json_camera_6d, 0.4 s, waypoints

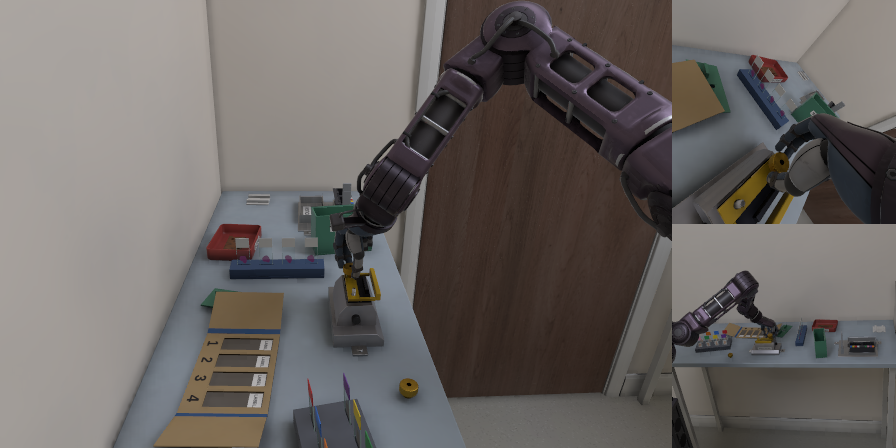R 24 72 787, -3 91 41, -37 -39 84, 25, tips 12 20 104, 20 58 105, 5 57 105, -8 34 50, -18 33 45. Base. Camera 476, 3 -91 -41
{"arm": {"position": [0.024, 0.072, 0.787], "rotation": [-0.927, 0.132, -0.350, -0.373, -0.390, 0.842], "gripper": 0.025, "thumb": [0.012, 0.020, 0.104], "index": [0.020, 0.058, 0.105], "middle": [0.005, 0.057, 0.105], "ring": [-0.008, 0.034, 0.050], "little": [-0.018, 0.033, 0.045]}, "base": [0.000, 0.000, 0.000]}

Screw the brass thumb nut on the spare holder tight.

{"arm": {"position": [0.025, 0.072, 0.787], "rotation": [-0.170, 0.400, -0.900, -0.985, -0.093, 0.145], "gripper": 0.033, "thumb": [0.013, 0.017, 0.105], "index": [0.020, 0.062, 0.105], "middle": [0.005, 0.062, 0.105], "ring": [-0.008, 0.034, 0.055], "little": [-0.017, 0.032, 0.048]}, "base": [0.000, 0.000, 0.000]}
